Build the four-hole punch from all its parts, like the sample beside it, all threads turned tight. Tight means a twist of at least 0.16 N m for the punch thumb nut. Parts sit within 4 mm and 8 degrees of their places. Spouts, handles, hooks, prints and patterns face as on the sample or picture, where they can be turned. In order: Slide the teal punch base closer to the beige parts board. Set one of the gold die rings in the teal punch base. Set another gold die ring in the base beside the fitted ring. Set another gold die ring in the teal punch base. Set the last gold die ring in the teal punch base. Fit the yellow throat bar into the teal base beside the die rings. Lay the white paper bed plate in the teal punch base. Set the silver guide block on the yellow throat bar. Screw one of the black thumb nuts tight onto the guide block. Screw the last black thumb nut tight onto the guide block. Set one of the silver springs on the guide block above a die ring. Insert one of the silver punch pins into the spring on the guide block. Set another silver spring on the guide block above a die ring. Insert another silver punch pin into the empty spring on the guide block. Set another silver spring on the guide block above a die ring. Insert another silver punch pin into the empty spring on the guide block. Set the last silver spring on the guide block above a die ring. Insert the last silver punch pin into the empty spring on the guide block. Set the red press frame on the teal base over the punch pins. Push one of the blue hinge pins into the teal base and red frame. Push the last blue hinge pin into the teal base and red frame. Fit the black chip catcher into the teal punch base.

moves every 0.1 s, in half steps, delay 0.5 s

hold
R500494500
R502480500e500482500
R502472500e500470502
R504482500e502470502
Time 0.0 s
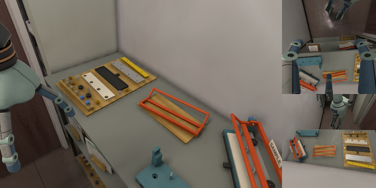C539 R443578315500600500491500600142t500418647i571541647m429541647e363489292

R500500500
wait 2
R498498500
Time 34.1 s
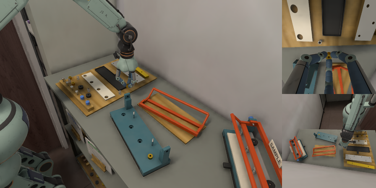C539 R485636435500600500598500518011t500486646i512507646m487507646e422520412

R520492397498502500500
R520504396
R522512395498502500500
R520526397498504500500
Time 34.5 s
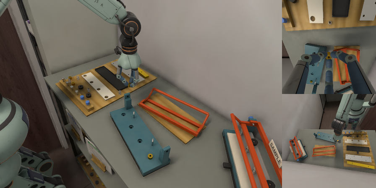C539 R489623416499600500599500515011t500486646i512507646m487507646e418512402

R519540406
R519550410500502500500
R518554416500502500500
R513548432
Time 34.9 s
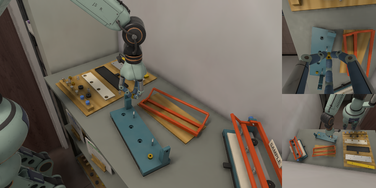C539 R493622393499600500599501514011t500486646i512507646m487507646e420511392

R509538449498502500500
R505524467
R502512484
hold
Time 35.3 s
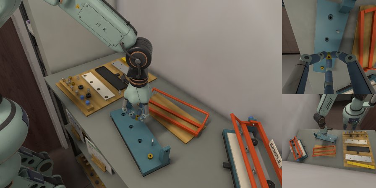C539 R497631372499600500599501512011t500486646i512507646m487507646e426517382

R500500500
hold
hold
hold
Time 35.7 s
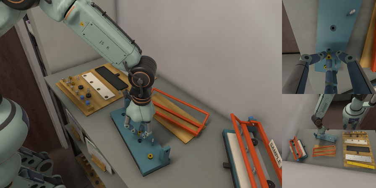C539 R499638362498600500599502511011t500486646i512507646m487507646e431523376

R502506500
R502514500502500498500
R502526500
R502534500
R500530500
R500520500
R500510500
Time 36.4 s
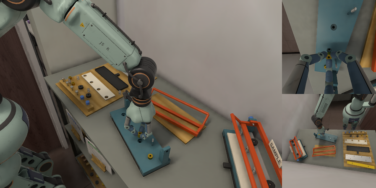C539 R499639362498600499599502511011t500486646i512507646m487507646e431524376

R500506500
hold
hold
hold
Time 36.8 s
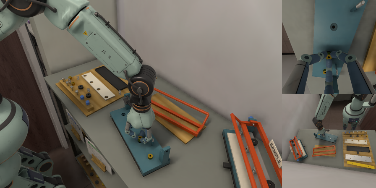C539 R500645362499600500599501511011t500486646i512507646m487507646e434527375

Rt500504498i495497497m505497497
Rt500499500i499500500m501500500
Rt500498500i502501500m498501500
Rt500496500i504502500m497502500
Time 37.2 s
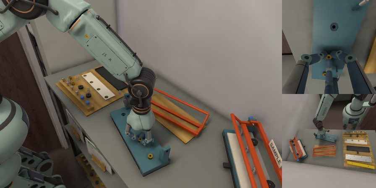C539 R500647362499600500599501511011t500486646i512507646m487507646e434528375

Rt500496500i504502500m496502500
hold
Rt500498500i503502500m498501500
Rt500498500
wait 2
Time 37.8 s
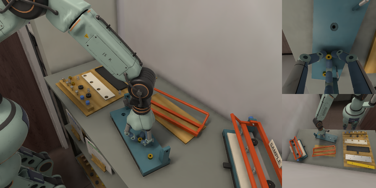C539 R500647362499600500599501511017t500483646i514508646m485509646e434528375

hold
R500498500
R500494500t500498500i502501500m498501500
R498486502
R493476507
R480466522502498500500
R467460535
